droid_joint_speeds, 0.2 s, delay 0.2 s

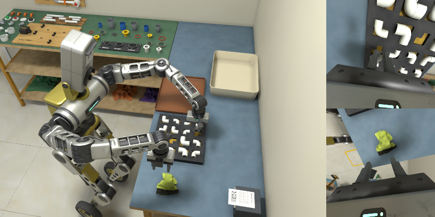R joints 118 17 -119 69 -58 82 -62, 534 -110 184, 0 0 -100, 97 26 0, 55. L joints 99 32 -110 64 -76 80 -46, 568 247 76, 0 0 -100, -96 -26 0, 17. Torso joints 360. Base. Camera 855 -704 1292, -31 61 -73, 90 44 -2

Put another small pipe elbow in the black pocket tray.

[0.00, 0.00, 0.00, 0.00, 0.00, 0.00, 0.00, 0.50, -0.04, 0.00, 0.00, -0.02, -0.01, -0.03, -0.01, 1.00, 0.000, 0.000, 0.000, 0.00]
